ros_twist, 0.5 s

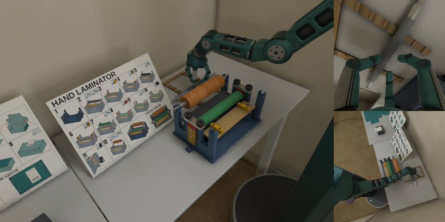R 431 401 55, 0 0 -100, -77 -64 0, 46, tips 0 -31 153, 27 16 153, -27 16 153. Base. Camera -497 545 695, 75 1 -66, -5 -100 -7

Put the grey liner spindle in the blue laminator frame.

twist: {linear: {x: 0.005, y: 0.001, z: -0.051}, angular: {x: 0.00, y: 0.00, z: -0.02}}
gripper: {position: 0.046}
thumb: {thumb_x: 0.000, thumb_y: 0.000, thumb_z: 0.000}
index: {index_x: 0.000, index_y: 0.000, index_z: 0.000}
middle: {middle_x: 0.000, middle_y: 0.000, middle_z: 0.000}
cmd_vel: {linear: {x: 0.000, y: 0.000}, angular: {z: 0.000}}
